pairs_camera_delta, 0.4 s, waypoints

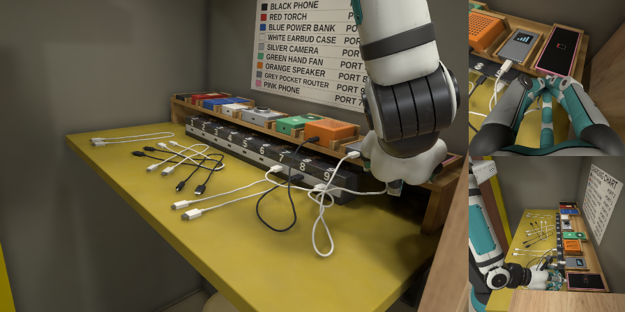R 275 21 541, 41 30 86, 27 86 -43, 7, tips 0 -11 146, 9 -3 145, 6 9 146, -7 11 147, -12 -5 147. Base. Camera 300, 5 -94 -34

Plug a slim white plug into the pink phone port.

position x=+11 y=-4 z=+5 rotation rx=+0.0 ry=+0.3 rz=-0.3 grip=-7 thumb thumb_x=+0 thumb_y=+5 thumb_z=-2 index index_x=-6 index_y=+2 index_z=-4 middle middle_x=-4 middle_y=-6 middle_z=-4 ring ring_x=+5 ring_y=-8 ring_z=-4 little little_x=+10 little_y=+4 little_z=-5 | base forward=+0 left=+0 turn_left=+0.0
